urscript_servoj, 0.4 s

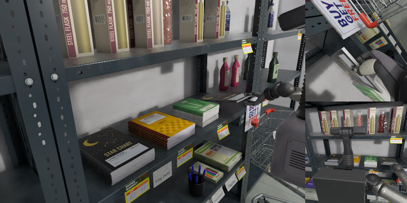R joints 105 127 92 140 73 47 24, 396 -387 97, 98 -7 17, 17 -1 -99, 4, tips 13 39 103, 16 56 105, 4 57 105, -10 56 101. Torso joints 594. Base. Camera -46 730 459, 68 -65 -32, -70 -71 -5
servoj([1.8398, 2.2133, 1.6088, 2.4491, 1.2757, 0.8229, 0.4187])
rq_move(241)
set_thumb([0.013, 0.039, 0.103])
set_index([0.016, 0.056, 0.105])
set_middle([0.004, 0.057, 0.105])
set_ring([-0.010, 0.056, 0.101])
set_torso([0.594])
set_base([0.000, 0.000, 0.0000])

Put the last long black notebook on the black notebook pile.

servoj([1.8880, 2.1497, 1.7839, 2.4077, 1.3959, 0.9235, 0.4166])
rq_move(255)
set_thumb([0.017, 0.067, 0.085])
set_index([0.017, 0.038, 0.098])
set_middle([0.003, 0.047, 0.101])
set_ring([-0.010, 0.055, 0.101])
